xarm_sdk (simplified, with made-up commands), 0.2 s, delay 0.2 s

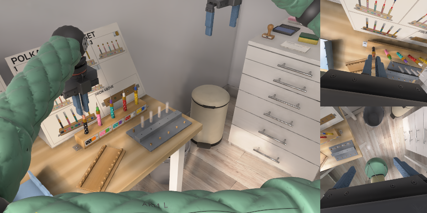R 636 -80 308, 0 0 -100, 0 -100 0, 110. L 755 381 131, 0 0 -100, 12 -99 0, 11. Camera 108 635 620, 61 -53 -59, -65 -76 1
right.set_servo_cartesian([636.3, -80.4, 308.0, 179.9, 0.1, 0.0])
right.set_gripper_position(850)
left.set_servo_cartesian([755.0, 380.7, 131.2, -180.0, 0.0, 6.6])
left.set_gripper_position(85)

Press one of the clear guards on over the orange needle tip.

right.set_servo_cartesian([636.1, -80.3, 308.2, 179.9, 0.1, 0.0])
left.set_servo_cartesian([754.4, 381.1, 127.0, -180.0, 0.1, 6.6])
left.set_gripper_position(0)
